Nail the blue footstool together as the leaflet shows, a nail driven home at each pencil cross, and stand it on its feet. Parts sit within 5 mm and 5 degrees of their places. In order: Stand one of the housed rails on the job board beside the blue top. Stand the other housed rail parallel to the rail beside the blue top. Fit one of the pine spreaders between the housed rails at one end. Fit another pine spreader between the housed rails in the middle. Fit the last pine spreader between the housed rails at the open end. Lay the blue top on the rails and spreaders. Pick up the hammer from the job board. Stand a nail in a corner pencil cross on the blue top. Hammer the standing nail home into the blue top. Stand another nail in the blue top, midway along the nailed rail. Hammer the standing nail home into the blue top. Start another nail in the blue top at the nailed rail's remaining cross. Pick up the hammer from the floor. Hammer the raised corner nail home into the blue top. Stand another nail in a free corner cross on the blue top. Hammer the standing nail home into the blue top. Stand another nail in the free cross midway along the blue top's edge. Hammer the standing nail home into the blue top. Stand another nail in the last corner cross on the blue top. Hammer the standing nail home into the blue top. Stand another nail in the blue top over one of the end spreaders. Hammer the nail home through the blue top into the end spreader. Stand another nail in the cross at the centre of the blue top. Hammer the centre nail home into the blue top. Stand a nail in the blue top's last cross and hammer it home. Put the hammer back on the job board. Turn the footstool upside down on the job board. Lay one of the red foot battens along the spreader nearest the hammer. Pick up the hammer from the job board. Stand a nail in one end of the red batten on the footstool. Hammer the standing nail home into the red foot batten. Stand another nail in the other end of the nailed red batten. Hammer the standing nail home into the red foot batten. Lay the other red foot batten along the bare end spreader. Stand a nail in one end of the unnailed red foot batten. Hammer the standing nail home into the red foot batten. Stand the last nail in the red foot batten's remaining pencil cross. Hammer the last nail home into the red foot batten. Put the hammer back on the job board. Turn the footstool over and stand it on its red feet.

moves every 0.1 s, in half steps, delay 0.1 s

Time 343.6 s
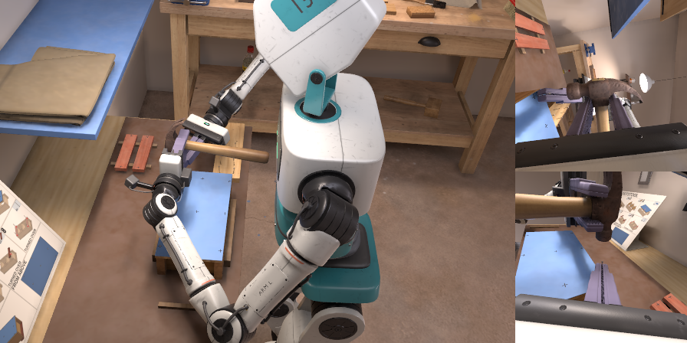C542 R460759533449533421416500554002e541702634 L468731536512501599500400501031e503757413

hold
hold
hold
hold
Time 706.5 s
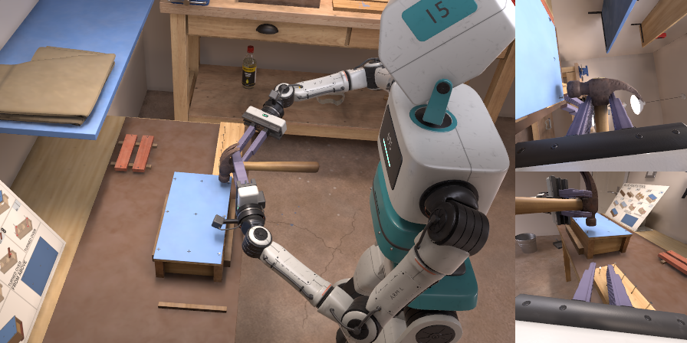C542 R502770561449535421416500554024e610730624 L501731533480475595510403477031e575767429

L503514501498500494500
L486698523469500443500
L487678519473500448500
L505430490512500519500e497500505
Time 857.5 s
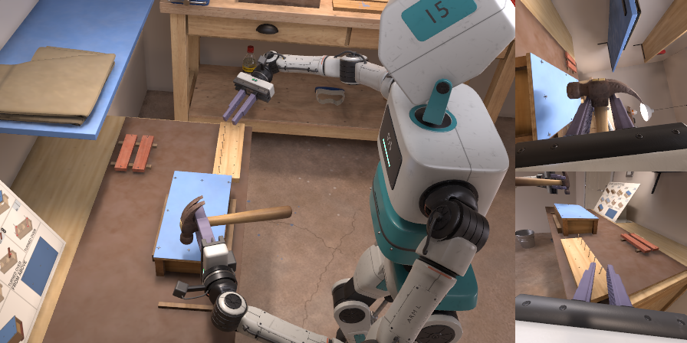C542 R495770609449535421416500554024e589725622 L480737473470499595500400499032e572748387

hold
L500490500503500503500
L500456506522502516500
L502428508538504526500
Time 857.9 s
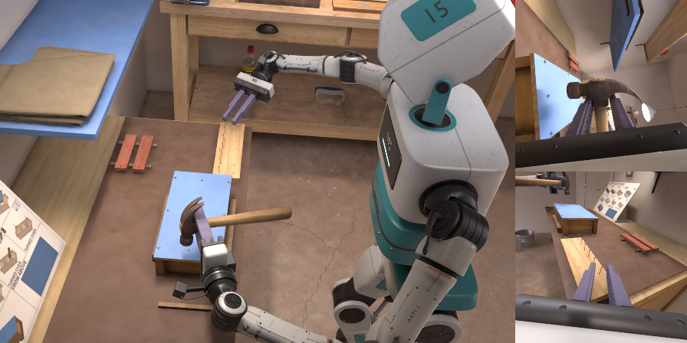C542 R495770609449535421416500554024e589725622 L480735473470497595502400498032e572750390

L504446505529502520500
L499502504508500499500
L486644517480500456500
L482732523466500431500e498494492
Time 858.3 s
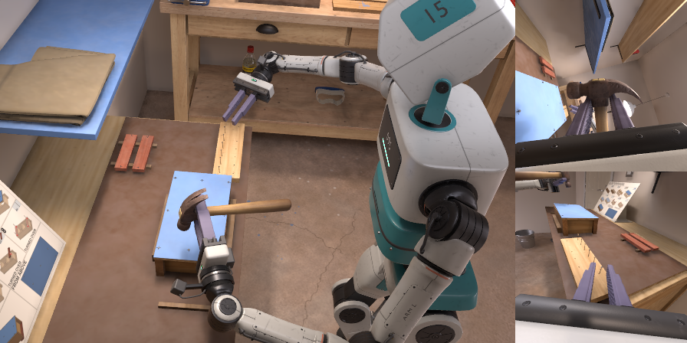C542 R495770609449535421416500554024e589725622 L480732474472482594508402483032e571753395

L497550505494500487500e500498494
L515356483516498545500e501500497
L512330479526500548500e497504505
L510440493507502517500
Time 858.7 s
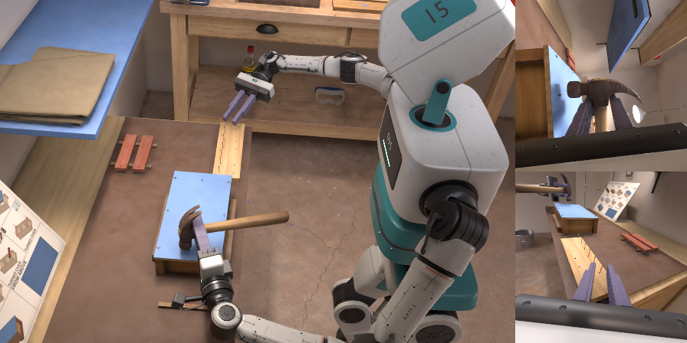C542 R494770609450535421416500554024e589725622 L479730474472480594509402482031e571753395

L490636516481502460500
L480730523467500431500e499494496
L497548505494500487500e503498497
L515356483517498547500e503500497
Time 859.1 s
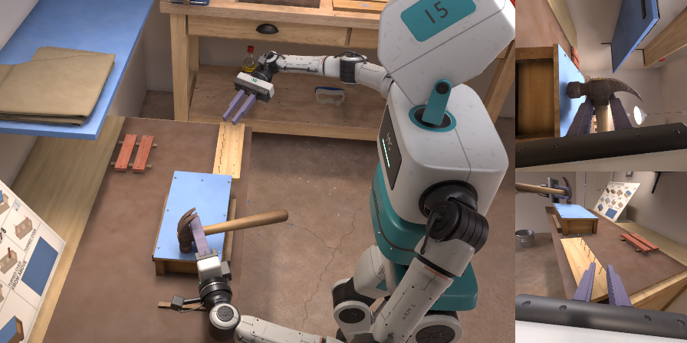C542 R495769609449535421416500554024e589725622 L478749477470495595488401491031e571753394

L514328479526500550500
L510440493507500517500
L490634516481500460500
L480730523467500431500
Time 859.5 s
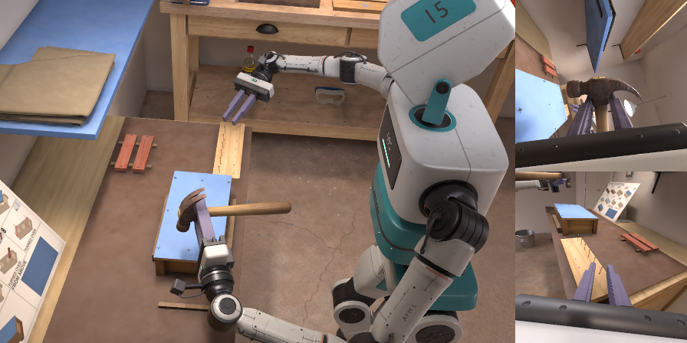C542 R495770609449535421416500554024e589725622 L480732474472482594508402484030e571753394

L497548503496500487500e501500497
L515356483518498549500e503500497
L514328479526500550500
L511438494507502517500
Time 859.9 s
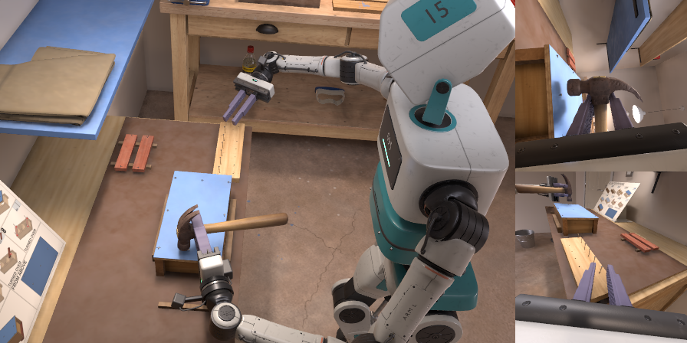C542 R494770609450535421416500554024e589725622 L479731474472481594509402483030e571753394

L490634516481500460500
L480730523467500431500e499496496
L497546503496500487500e503498495
L515356481518498549500e504502499
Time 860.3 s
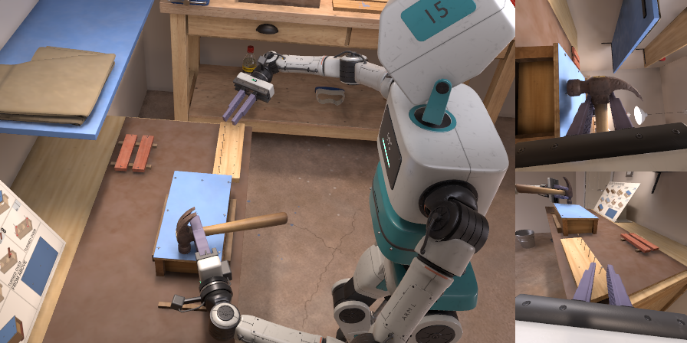C542 R495769609449535421416500554024e589725622 L477750477470497595487401493031e571753394

L517322480527500552500e500506506
L510438493507500517500e497498499
L490634516483500459500e506500494
L480730523467500431500e499496498
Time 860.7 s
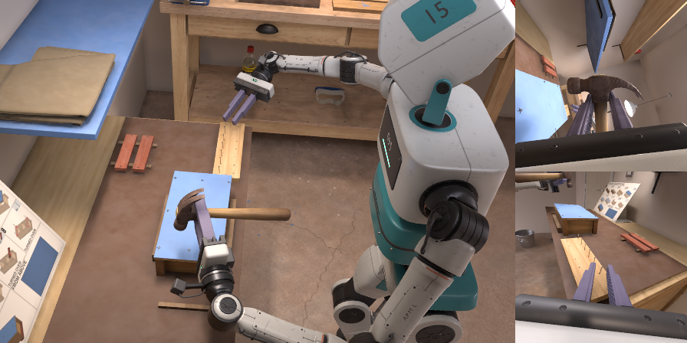C542 R495770609449535421416500554024e589725622 L480732474472483594507402484030e571753394

L499546503494500487500e503500501
L516360478515498546500e505500494
L516364476505500536500e500482473
L510484486472500498500e495458451
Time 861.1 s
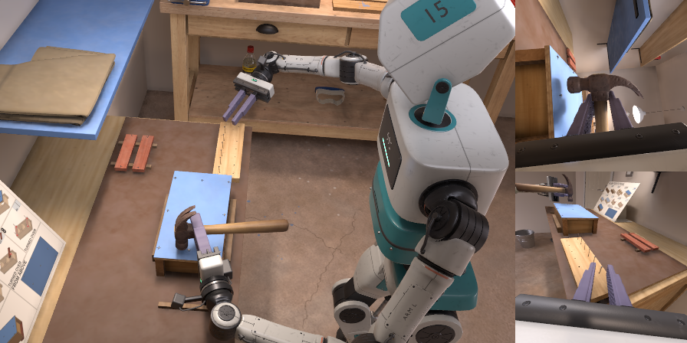C542 R495770609450535421416500554024e589725622 L479732474471484594507401485030e571751391

L502538493475500487500e500470466
L499514496
L500498500500500500500
hold
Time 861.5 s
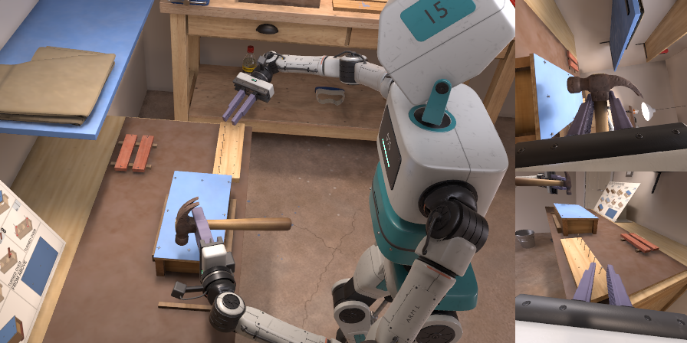C542 R495770609449535421416500554024e589725622 L480737473471500596500400500030e571748387

hold
L541470497485500547500
L578444496471500593500
L580442495467500609500
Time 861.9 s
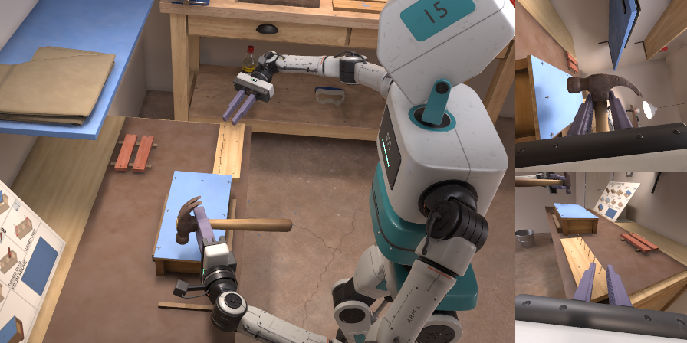C542 R495770609450535421416500554024e589725622 L485733472470500595524403507030e577749384

L560458498467502607500e537512490
L544468499467502607500e527514500
L537472499471500601500e523516505
L523482499482500562500e514512506
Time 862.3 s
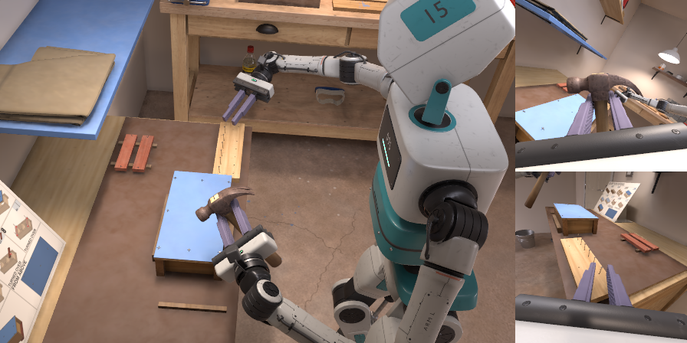C542 R495770609449535421416500554024e589725622 L498724472471500596585455527030e584752383

L506494500494500521511e503504503
hold
L501498502
hold
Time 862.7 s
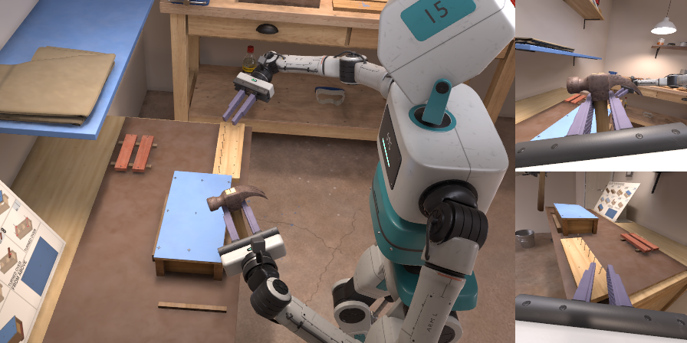C542 R495770609449535421416500554024e589725622 L500723471470500596592473528029e585752383

hold
hold
L500498500500500500460
hold
